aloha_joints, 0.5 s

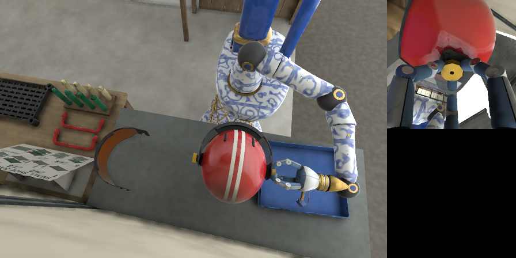R joints -77 97 -81 69 5 98 104, 475 142 205, -1 -100 0, -6 0 100, 27, tips 0 -21 145, 19 13 145, -18 11 145. Torso joints 513. Base. Camera 664 -81 1012, -35 -11 -93, -20 98 -4
[-1.352, 1.692, -1.419, 1.212, 0.088, 1.704, 1.814, 0.19, 0.000, -0.021, 0.145, 0.019, 0.013, 0.145, -0.018, 0.011, 0.145, 0.513, 0.000, 0.000, 0.000]

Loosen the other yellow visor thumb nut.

[-1.302, 1.513, -1.139, 1.212, -0.161, 1.706, 0.881, 0.09, 0.000, 0.005, 0.130, -0.014, -0.009, 0.121, 0.013, -0.008, 0.121, 0.513, 0.000, 0.000, 0.000]
